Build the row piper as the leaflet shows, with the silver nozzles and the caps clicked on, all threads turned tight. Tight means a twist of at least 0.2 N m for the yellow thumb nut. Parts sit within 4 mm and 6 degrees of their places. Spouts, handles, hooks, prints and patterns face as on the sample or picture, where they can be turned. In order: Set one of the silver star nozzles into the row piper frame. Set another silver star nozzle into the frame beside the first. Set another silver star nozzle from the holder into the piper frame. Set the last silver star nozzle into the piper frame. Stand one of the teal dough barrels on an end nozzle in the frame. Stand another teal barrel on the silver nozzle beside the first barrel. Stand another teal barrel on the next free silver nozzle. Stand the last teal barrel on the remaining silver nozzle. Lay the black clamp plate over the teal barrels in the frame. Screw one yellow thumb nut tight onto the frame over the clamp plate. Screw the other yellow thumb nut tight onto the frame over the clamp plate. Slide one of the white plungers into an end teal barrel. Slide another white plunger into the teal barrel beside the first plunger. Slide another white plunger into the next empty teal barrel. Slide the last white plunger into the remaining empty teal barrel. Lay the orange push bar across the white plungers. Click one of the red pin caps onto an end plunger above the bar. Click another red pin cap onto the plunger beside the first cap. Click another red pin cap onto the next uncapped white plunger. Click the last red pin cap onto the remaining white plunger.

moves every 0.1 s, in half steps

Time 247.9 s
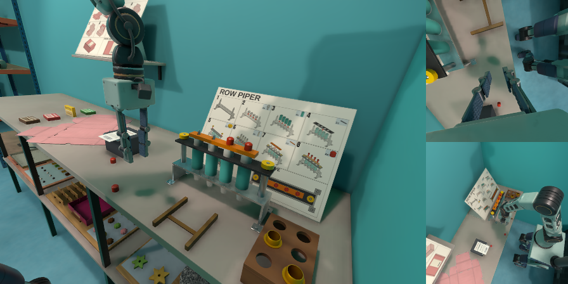C522 R451559361500600499445500417034e412415333

R413556501
R427558501
R447556501
R470544500
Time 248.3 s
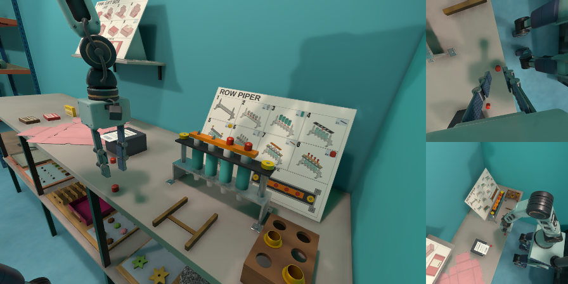C522 R437571361500600499445499417034e411419341

R485530499
R494518499
R499508502
R501504503
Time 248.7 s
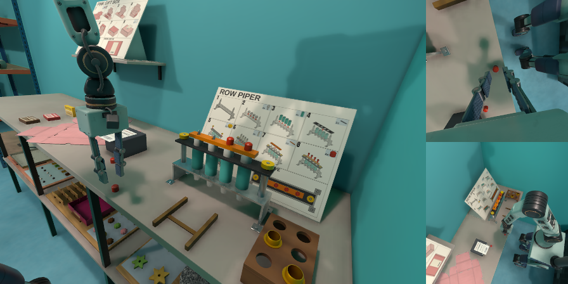C522 R436575361500600499445499417034e414421344

hold
hold
R501500498
hold
R500500500
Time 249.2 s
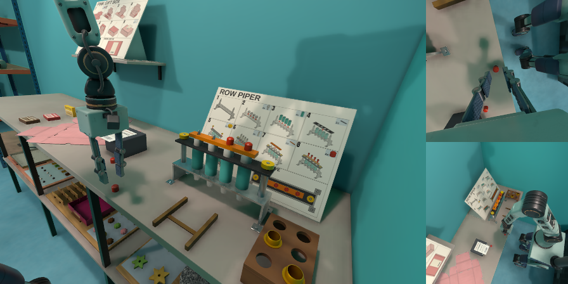C522 R436575361500600499445499417034e415421344

hold
hold
R502516501
R505532503
R504538502
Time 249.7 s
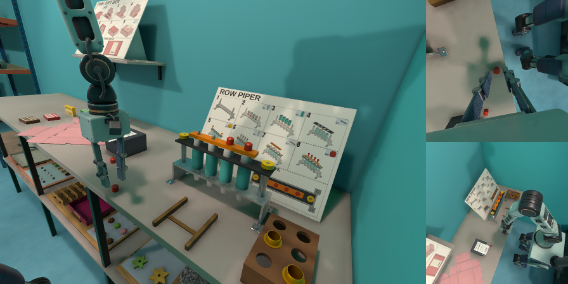C522 R437580362500600499445499417034e418424347

R502534501
R500524500
R500516500
R500510500
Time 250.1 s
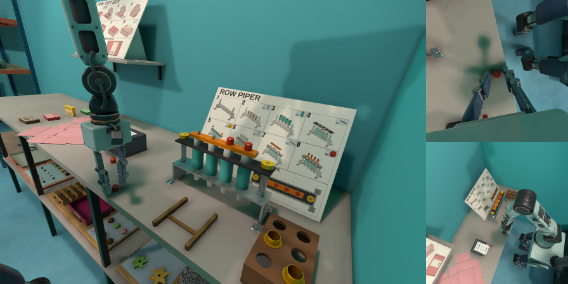C522 R437585362500600499445499417034e423428351

hold
hold
hold
R500500500500500500466
hold
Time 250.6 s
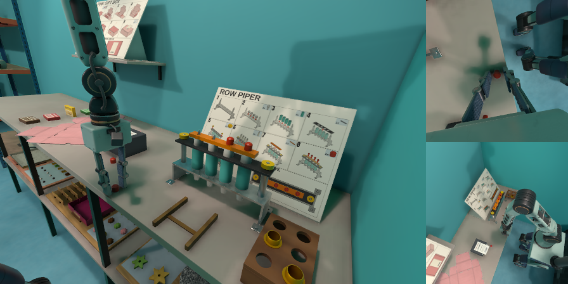C522 R437585362500600499445499417030e424428351

hold
hold
hold
hold
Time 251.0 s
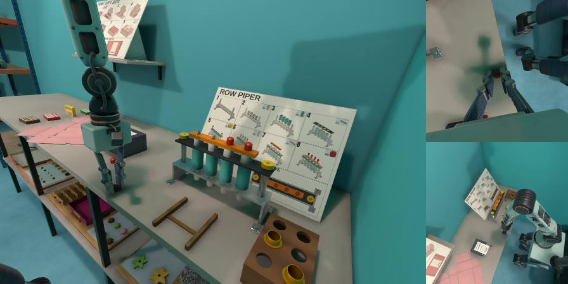C522 R437585362500600499445499417018e424428351

hold
hold
R500492500
R502474501
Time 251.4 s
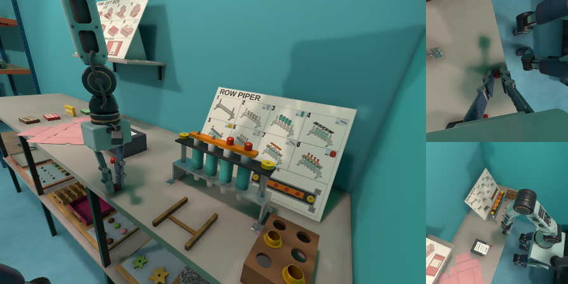C522 R437584362500600499445499417017e423428350

R515452501
R535434503
R553426503
R565426506
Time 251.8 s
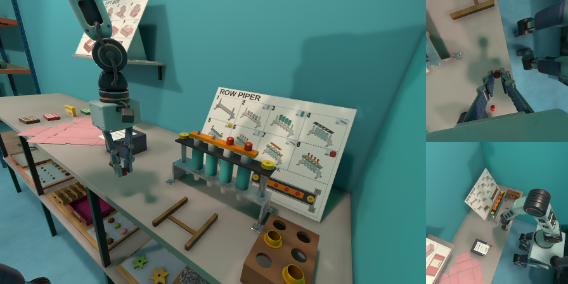C522 R445569362499600500445500417017e415420342

R576430507
R583436506
R587440506
R589442507
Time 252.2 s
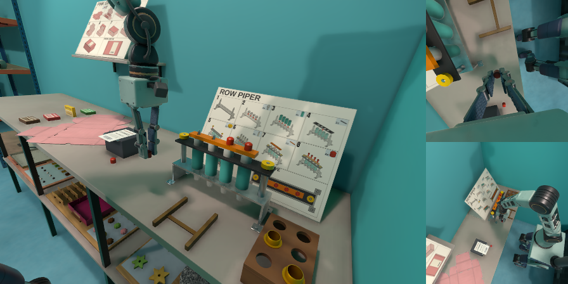C522 R464555364499600500445499417017e415417336

R588442509
R587444508
R587444506
R587444506
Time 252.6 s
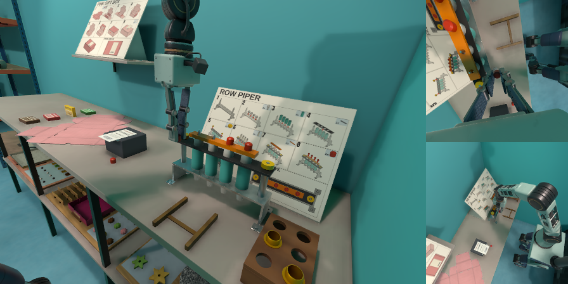C522 R483542366499600499445499417017e420418335

R587446508
R587454508
R579470509503500499500
R562494506
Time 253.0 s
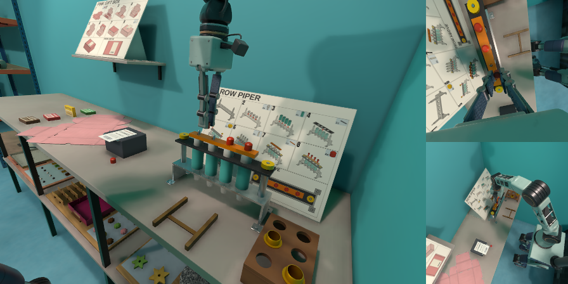C522 R501534367499600500445499417017e428422338

R541510504
R519516503
R506512501
R500508500
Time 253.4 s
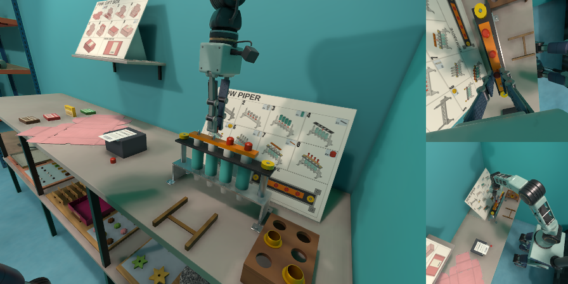C522 R505536368499600500445500417017e432425340

R500504500
hold
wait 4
R498504499
R497508501
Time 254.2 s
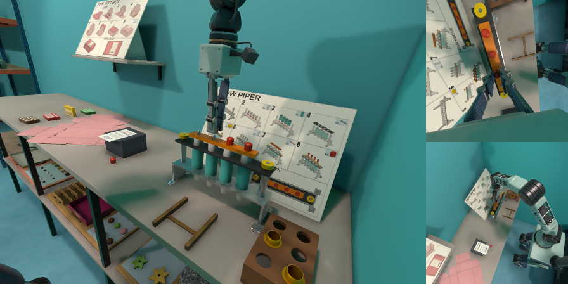C522 R505537367500600500445500417017e432425340

R499510502
R499510502
R500512500
R500512500
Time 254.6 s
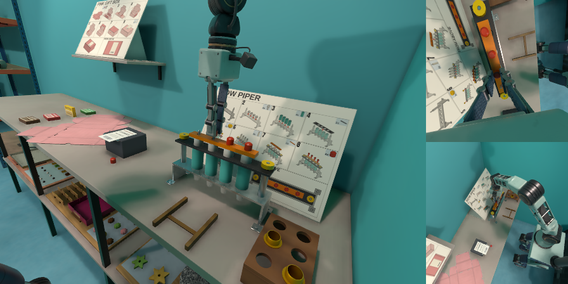C522 R505540368500600500445500417017e433426341

R500512500
R500512500
R500510500
R500500500
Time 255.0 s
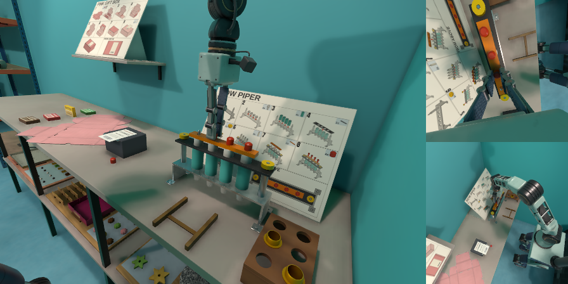C522 R505541368500600501445500417017e433426341

hold
hold
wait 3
R500502500
R500506500
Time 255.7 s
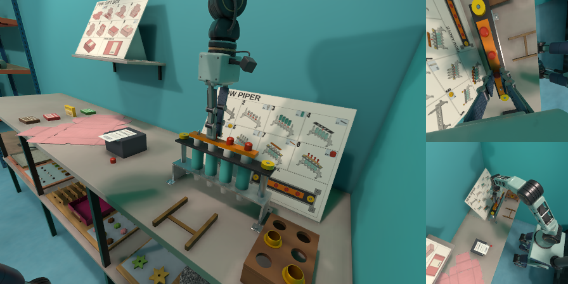C522 R505541368500600500445500417017e433426341

R499510502
R499514502
R500518500
R498524499
